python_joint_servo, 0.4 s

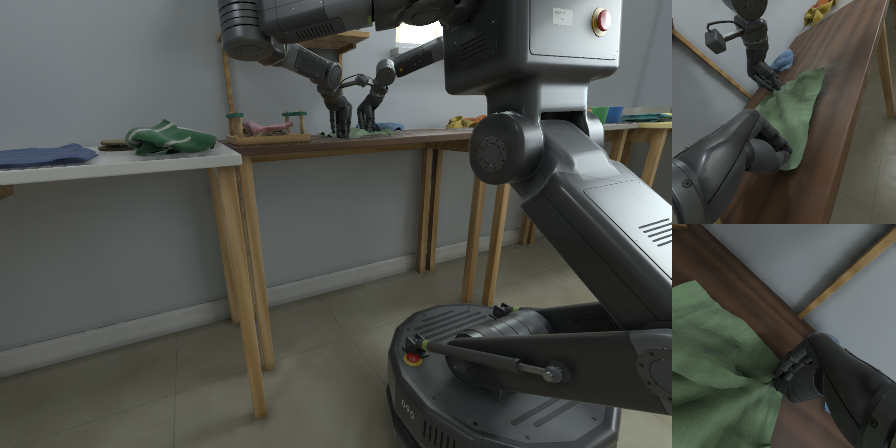R joints 106 7 -117 60 -103 47 -120, 694 -18 797, -1 0 -100, 100 9 -1, 0, tips 15 35 124, 23 50 125, 3 51 126, -13 50 122, -28 51 110. L joints 88 58 -93 113 60 -34 25, 523 150 794, 15 -14 -98, -73 65 -21, 0, tips 10 -45 123, 17 -50 125, 3 -52 125, -12 -47 122, -28 -49 109. Torso joints 184. Base. Camera -452 625 848, 87 -38 -32, -41 -91 -3
right.servo_j([1.850, 0.120, -2.046, 1.040, -1.799, 0.826, -2.092])
right.gripper.move(0.000)
right.move_thumb(0.015, 0.035, 0.124)
right.move_index(0.023, 0.050, 0.125)
right.move_middle(0.003, 0.051, 0.126)
right.move_ring(-0.013, 0.050, 0.122)
right.move_little(-0.028, 0.051, 0.110)
left.servo_j([1.528, 1.017, -1.617, 1.974, 1.055, -0.597, 0.436])
left.gripper.move(0.000)
left.move_thumb(0.010, -0.045, 0.123)
left.move_index(0.017, -0.050, 0.125)
left.move_middle(0.003, -0.052, 0.125)
left.move_ring(-0.012, -0.047, 0.122)
left.move_little(-0.028, -0.049, 0.109)
torso.move(0.184)
base.move(0.000, 0.000, 0.000)

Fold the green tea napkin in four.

right.servo_j([1.850, 0.121, -2.047, 1.040, -1.800, 0.825, -2.090])
right.gripper.move(0.045)
right.move_thumb(0.015, 0.017, 0.125)
right.move_index(0.021, 0.077, 0.126)
right.move_middle(0.005, 0.077, 0.125)
right.move_ring(-0.013, 0.076, 0.122)
right.move_little(-0.027, 0.078, 0.110)
left.servo_j([1.527, 1.018, -1.617, 1.974, 1.054, -0.596, 0.437])
left.move_thumb(0.017, -0.062, 0.116)
left.move_index(0.019, -0.036, 0.120)
left.move_middle(0.004, -0.046, 0.123)
left.move_little(-0.027, -0.049, 0.109)
